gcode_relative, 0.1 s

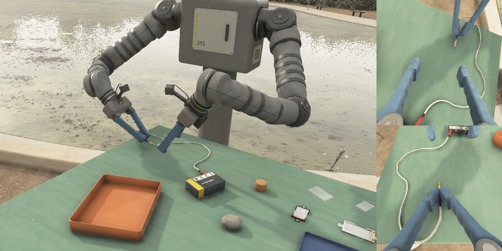R 471 -75 43, -1 79 -62, 100 1 0, 6. L 521 59 89, -10 -56 -82, -99 -4 14, 80. Camera 1339 522 533, -83 -41 -39, -46 88 6

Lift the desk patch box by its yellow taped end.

T1 G91 G1 X0.1 Y-0.4 Z0.8 A0.0 B0.0 C0.0 S5.2
T2 G91 G1 X12.6 Y22.3 Z1.6 A2.5 B-0.6 C9.7 S91.1
